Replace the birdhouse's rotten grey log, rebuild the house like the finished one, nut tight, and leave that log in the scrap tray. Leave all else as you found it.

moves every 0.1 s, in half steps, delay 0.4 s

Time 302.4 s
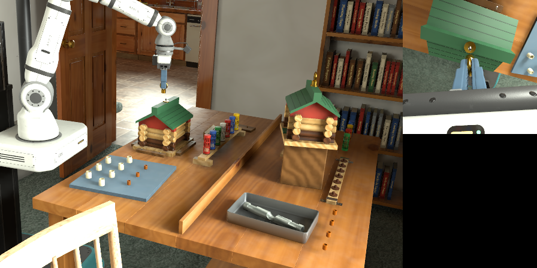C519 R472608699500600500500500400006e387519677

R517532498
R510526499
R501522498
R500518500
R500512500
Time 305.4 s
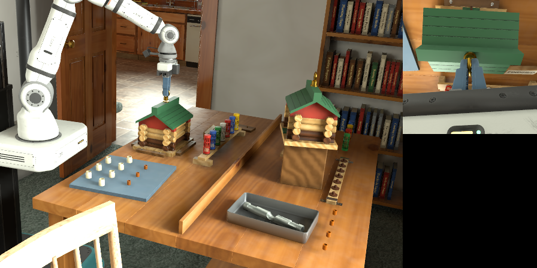C519 R475615698500600500534500594006e392520678

R497506501500612500500
R497506501500612500500
R499506502500612500500
R500508500500612500500
R500508500500612500500
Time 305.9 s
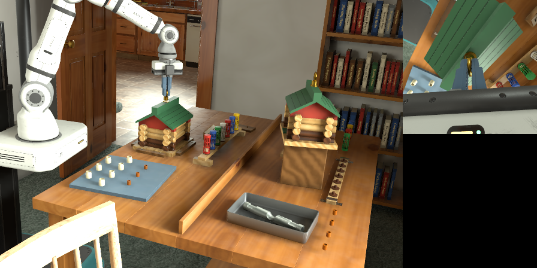C519 R475615698500600500597500525006e392520677

R500508500500612500500
R500508500500606500500
R500508500500570500500
R500508500500530500500
hold
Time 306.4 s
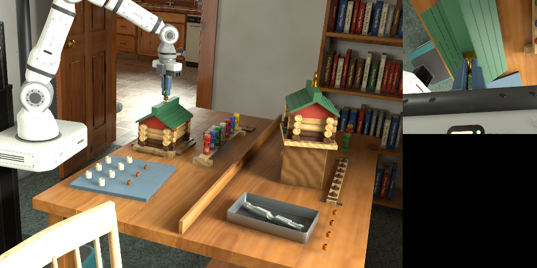C519 R475615698500600500575500434006e392520678

hold
R500508500500500500538
hold
hold
R500502500
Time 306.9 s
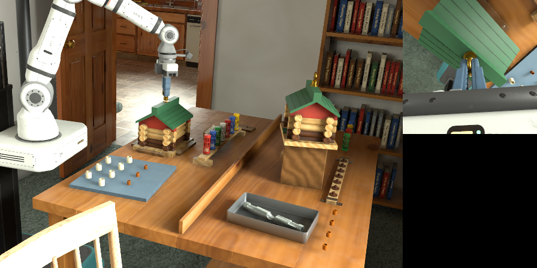C519 R475615698500600500543500410006e392520678

hold
hold
hold
hold
R500502500500492500500
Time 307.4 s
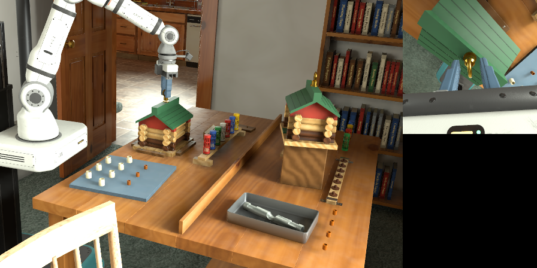C519 R475615698500600500543500410037e392520678

R500502500500454500500
R500502500500412500500
R500500500500390500500
R500500500500384500500
R500502500500382500500
R500502500500382500500
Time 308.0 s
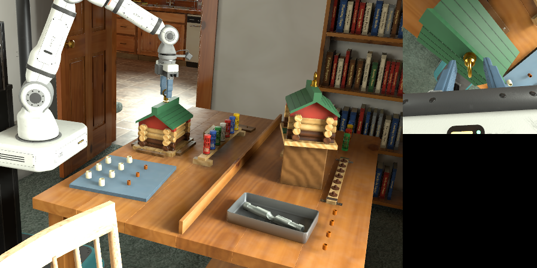C519 R475615698500600500553500415044e392520678

R500502500500384500500
R500500500500384500500
R498502499500382500500
R498502499500382500500
R500502500500384500500
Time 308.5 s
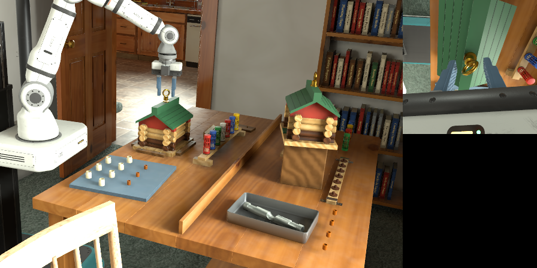C519 R475615698500600500600500499044e392520678

R500500500500384500500
R500502500500382500500
R500502500500382500500
R500502500498384499500
R500500500498384499500
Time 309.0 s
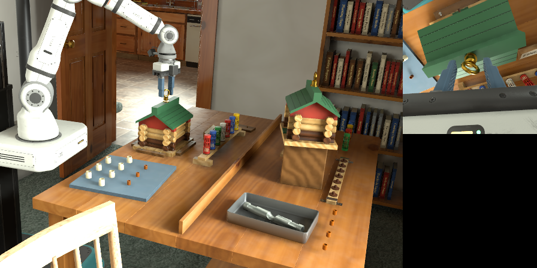C519 R475615698500600500552500585044e392520677

R500500500500382500500
R500502500500382500500
R500502500500382500500
R497502501498384499500
R500500500498384499500
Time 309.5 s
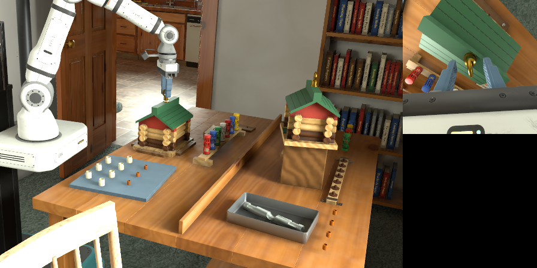C519 R475615698500600500454500589044e391520677

R500502500500382500500
R500502500500382500500
R500502500500384500500
R500500500498384499500
R500500500498382499500
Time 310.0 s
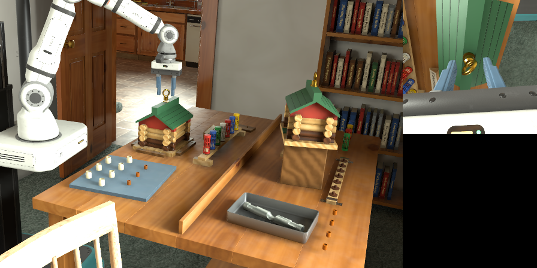C519 R475615698500600500400500507044e391520677

R500502500500382500500
R500502500500390500500
R500502500500430500500
R498502499500470500500
hold
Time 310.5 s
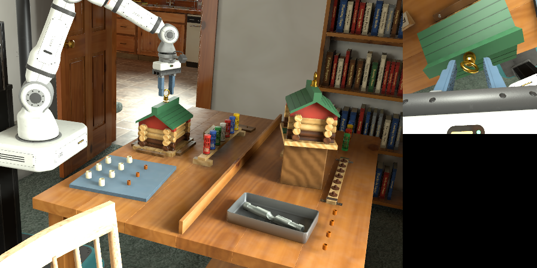C519 R475614698500600500443500418044e391520677

hold
R500502500500502500460
R500502500500502500460
R500502500500500500460
R500502500500500500465
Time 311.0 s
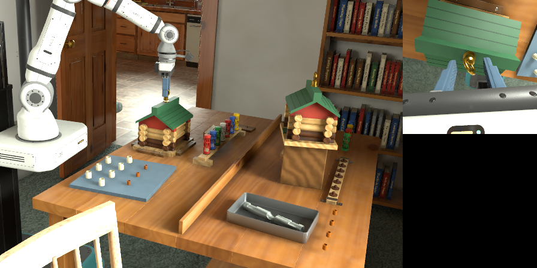C519 R475614698500600500493500400044e391520677

hold
hold
hold
hold
R500502500500508500500
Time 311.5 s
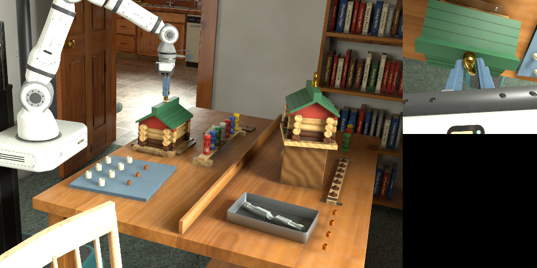C519 R475614698500600500492500400018e391520677

R500502500500546500500
R500502500500588500500
R500502500500612500500
R500502500500616500500
R500502500500616500500
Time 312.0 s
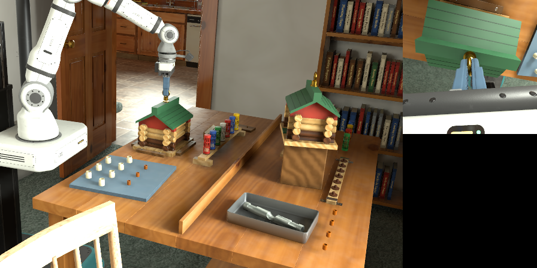C519 R475614698500600500490500401006e392520677

R498502499500616500500
R498502499500618500500
R498502499500618500500
R498502499500618500500
R498502499500618500500
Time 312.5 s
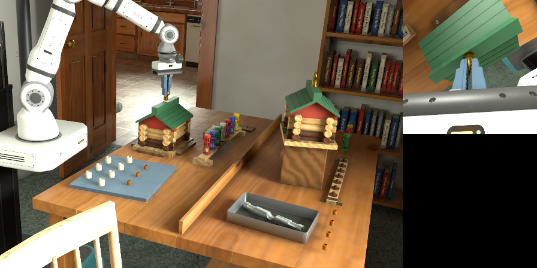C519 R475614698500600500416500446006e392520678

R498502499500618500500
R498502499501616498500
R498502499501616498500
R498502499501618498500
R498502499501618498500
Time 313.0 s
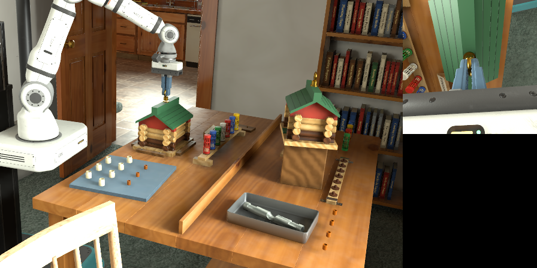C519 R475614698500600500410500544006e392520678

R498502499501618498500
R498502499501616498500
R498502499501618498500
R498502499500618500500
R498502499500618500500
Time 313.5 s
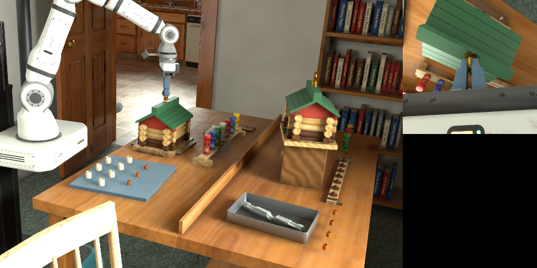C519 R475614698500600500491500600006e392520678

R498502499500616500500
R498502499500616500500
R498502499500618500500
R500502500500618500500
R500502500500618500500
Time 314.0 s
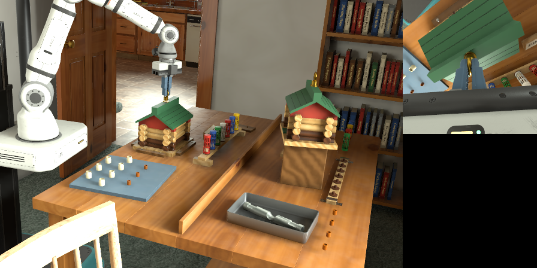C519 R475614698500600500581500559006e392520677

R500502500500618500500
R500502500500618500500
R500502500500610500500
R500502500500570500500
R500502500500528500500
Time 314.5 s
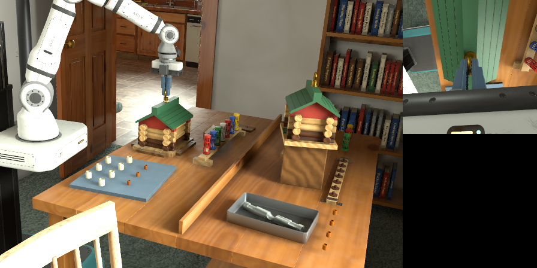C519 R475614698500600500592500461006e392520677

R500502500500506500500
hold
hold
R500502500500500500538
hold
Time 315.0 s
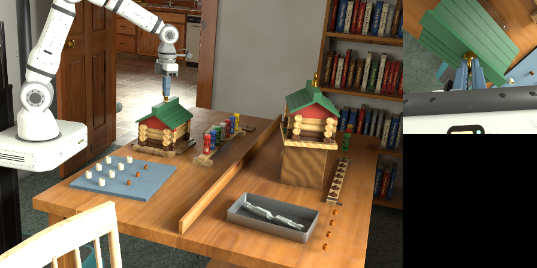C519 R475614698500600500543500410006e392520677

hold
hold
hold
hold
R500502500500492500500
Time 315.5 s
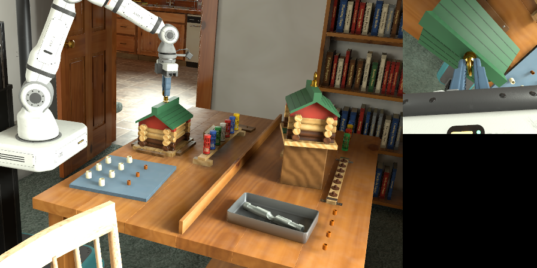C519 R475614698500600500542500409016e392520677

R500502500500454500500
R500502500500412500500
R500502500500388500500
R498502499500384500500
R498502499500382500500
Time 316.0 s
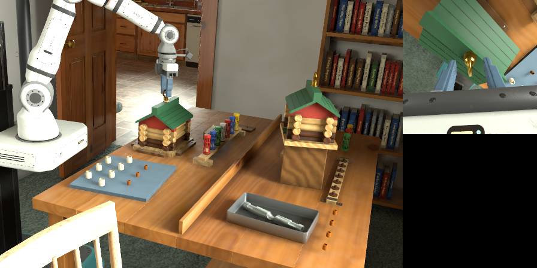C519 R475614698500600500544500410044e392520677

R500502500500382500500
R500502500500384500500
R500502500500384500500
R500502500500382500500
R500502500500382500500
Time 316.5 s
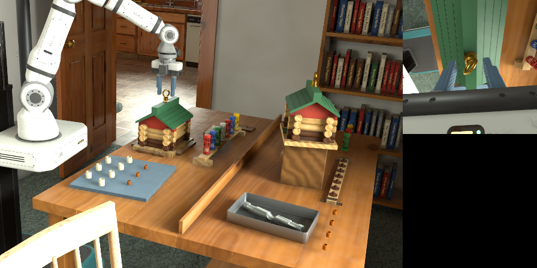C519 R475614698500600500598500479044e392520677

R500504500500384500500
R500502500500384500500
R500502500500382500500
R500502500500382500500
R500502500500382500500
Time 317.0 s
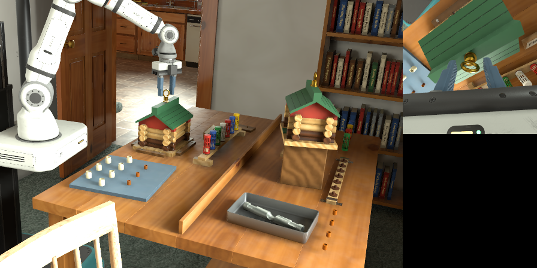C519 R475615698500600500568500573044e392520677

R500502500498384499500
R500502500498384499500
R498502499500384500500
R500502500500382500500
R500502500500382500500
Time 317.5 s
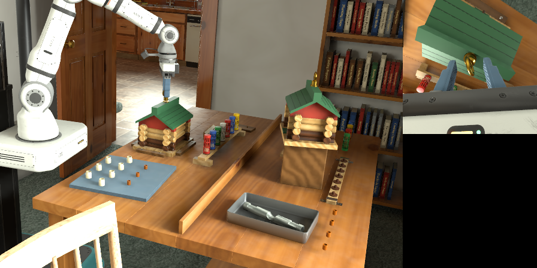C519 R475615698500600500473500596044e392520677

R499502502500382500500
R500502500500384500500
R500502500498384499500
R500502500498382499500
R500502500500382500500
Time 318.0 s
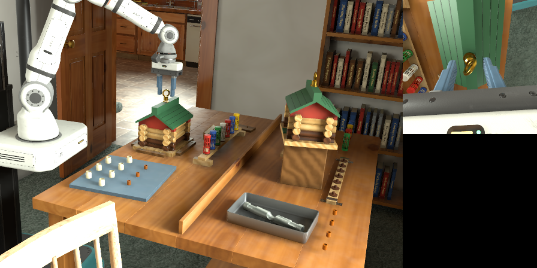C519 R475615698500600500404500527044e392520677

R500502500500384500500
R500502500500384500500
R498502499500390500500
R498502499500428500500
R500502500500470500500
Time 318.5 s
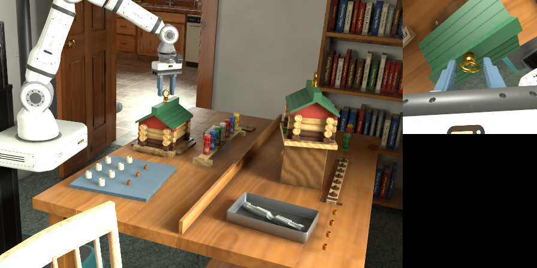C519 R475615698500600500428500431044e392520677

hold
hold
R500502500500502500460
R500502500500500500460
R500502500500500500460
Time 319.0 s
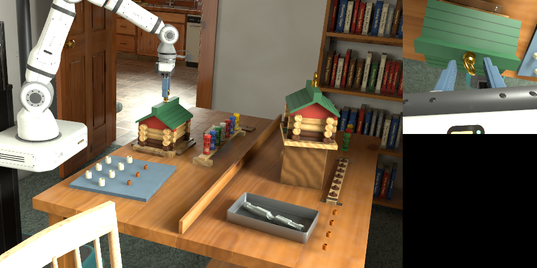C519 R475615698500600500492500400044e392520677

hold
hold
hold
hold
hold
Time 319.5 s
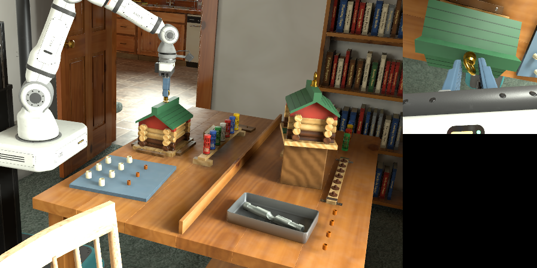C519 R475615698500600500492500400023e392520677

R498502499500508500500
R498502499500546500500
R498502499500588500500
R498502499500612500500
R498502499500616500500
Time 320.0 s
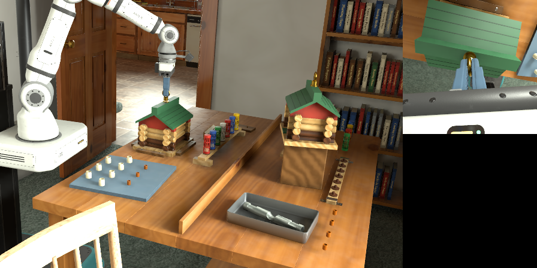C519 R475615698500600500492500400006e392520677

R498502499500618500500
R498502499500618500500
R498502499500618500500
R498502499500618500500
R500502500500618500500
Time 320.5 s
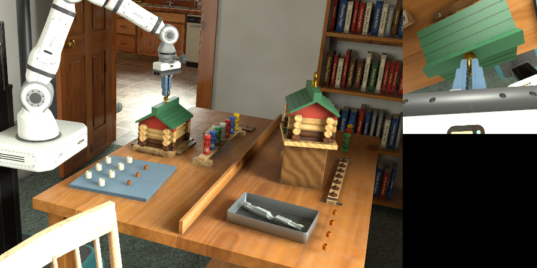C519 R475615698500600500429500430006e392520677

R500502500500618500500
R500502500501616498500
R500502500501616498500
R500502500501618498500
R500502500501618498500
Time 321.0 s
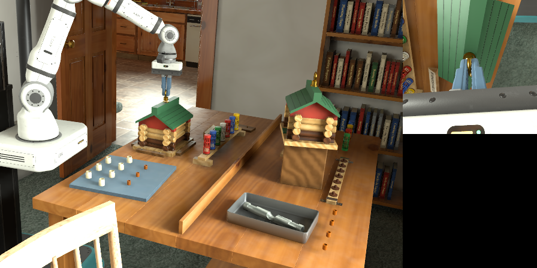C519 R475615698500600500403500525006e392520678

R500502500501618498500
R500502500501616498500
R500502500501616498500
R500502500501618498500
R500502500501618498500
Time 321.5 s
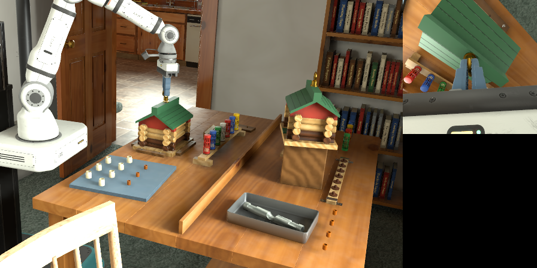C519 R475615698500600500471500596006e392520678

R500502500500618500500
R498502499500618500500
R498502499500618500500
R498502499500616500500
R498504499500616500500
